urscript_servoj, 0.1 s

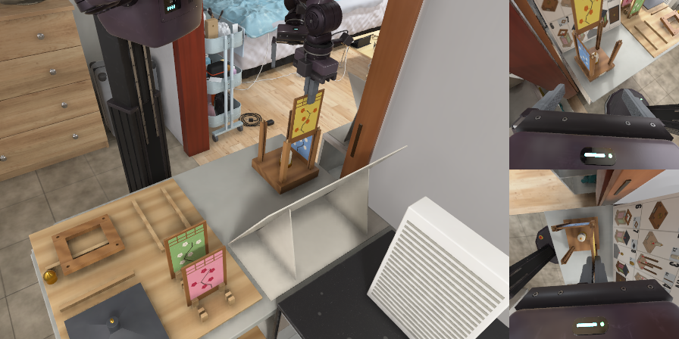R joints 115 3 -122 72 -68 33 95, 555 -14 304, 0 0 -100, 90 -44 0, 3. L joints 103 89 -114 130 -44 9 67, 411 201 267, 29 -58 -76, -90 -44 0, 110. Torso joints 878. Base. Camera 826 -838 814, -34 66 -67, 87 49 4
servoj([2.0060, 0.0451, -2.1295, 1.2555, -1.1872, 0.5767, 1.6524]) # right
rq_move(248) # right
servoj([1.7934, 1.5614, -1.9980, 2.2730, -0.7679, 0.1532, 1.1667]) # left
rq_move(0) # left
set_torso([0.878])
set_base([0.000, 0.000, 0.0000])

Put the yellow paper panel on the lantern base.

servoj([1.9898, 0.0426, -2.1330, 1.2498, -1.1789, 0.5651, 1.6534]) # right
rq_move(255) # right
set_base([0.000, 0.000, 0.0001])
